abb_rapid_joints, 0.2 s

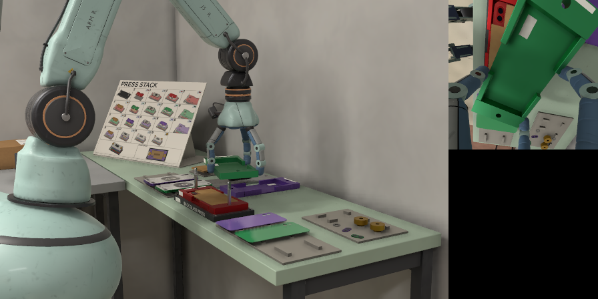R joints 25 7 122 8 41 9, 330 -159 109, 1 1 -100, 77 -64 0, 114, tips 0 -64 149, 56 33 148, -56 35 147. Torso joints 206. Base. Camera -693 -953 374, 76 62 -17, 63 -78 -2
MoveAbsJ [25.5,7.4,122.4,7.9,41.0,8.6], vmax, fine, tool0;
g_MoveTo 114.0;
Set_thumb [0.0,-63.9,149.2];
Set_index [56.1,33.2,148.3];
Set_middle [-55.8,35.1,146.8];
Set_torso [205.8];
Set_base [0.0,0.0,0.0];

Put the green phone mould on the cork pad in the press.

MoveAbsJ [23.4,5.4,125.6,8.3,40.5,-1.0], vmax, fine, tool0;
g_MoveTo 99.0;
Set_thumb [0.0,-37.2,149.1];
Set_index [52.7,18.4,148.9];
Set_middle [-49.0,17.3,147.6];
Set_base [-0.1,0.0,0.0];
